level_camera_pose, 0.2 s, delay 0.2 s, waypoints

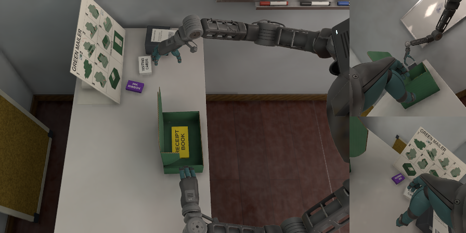R -33 1253 887, 1 100 0, -100 1 -8, 87, tips 15 -4 124, 21 98 125, 4 98 125, -13 99 122. L 52 1274 369, -9 77 63, 7 64 -77, 49, tips 15 -15 124, 21 -79 125, 4 -79 125, -13 -80 122. Base. Camera 2147, 0 90 44, 100 0 0
R492813472501600500400501492087t500500500i500500500m500500500r500500500 L513819342491577563507564423049t500500500i500500500m500500500r500500500 B500500500

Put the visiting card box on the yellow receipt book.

R480813480500600500400500496087t499499500 L513818342491577563507564423049m500500499
